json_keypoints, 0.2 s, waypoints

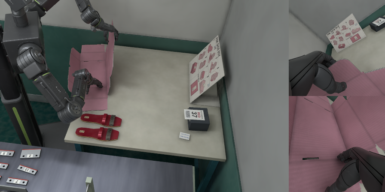R 361 -60 819, -7 -5 -100, 81 58 -9, 81, tips 12 -12 103, 17 90 104, 3 90 105, -10 92 101, -24 89 85. L 508 9 1130, 12 -1 -99, -99 3 -12, 35, tips 13 -17 105, 18 -67 105, 3 -61 106, -11 -71 102, -23 -74 92. Base. Camera 249 -1333 2045, 24 66 -71, 95 -29 6
{"right": {"points": [369.8, -54.0, 938.5, 320.6, -89.2, 823.3, 401.9, -30.5, 814.6], "thumb": [12.5, -11.9, 102.7], "index": [17.4, 89.7, 104.0], "middle": [3.3, 90.2, 105.0], "ring": [-10.0, 91.6, 101.4], "little": [-23.6, 89.2, 84.9]}, "left": {"points": [493.7, 9.7, 1249.2, 480.8, 9.3, 1126.8, 534.9, 7.7, 1133.3], "thumb": [12.9, -16.5, 104.5], "index": [17.7, -66.7, 105.2], "middle": [3.5, -60.7, 105.5], "ring": [-10.6, -71.2, 102.2], "little": [-22.8, -74.2, 91.5]}, "base": [0.0, 0.0, 0.000]}

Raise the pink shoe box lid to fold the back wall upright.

{"right": {"points": [372.1, -52.8, 934.2, 320.8, -89.2, 820.4, 401.7, -30.5, 809.5], "thumb": [12.6, -11.9, 102.8], "index": [17.4, 89.4, 103.5], "middle": [4.0, 93.6, 105.5], "ring": [-10.1, 91.5, 101.4], "little": [-23.6, 89.2, 85.0]}, "left": {"points": [455.4, 23.0, 1251.9, 435.5, 23.1, 1130.6, 488.3, 22.0, 1133.5], "thumb": [12.8, -19.5, 104.5], "index": [17.7, -67.7, 105.2], "middle": [3.5, -61.1, 105.5], "ring": [-10.6, -72.1, 102.2], "little": [-22.8, -74.0, 91.6]}, "base": [0.4, -0.8, 0.000]}
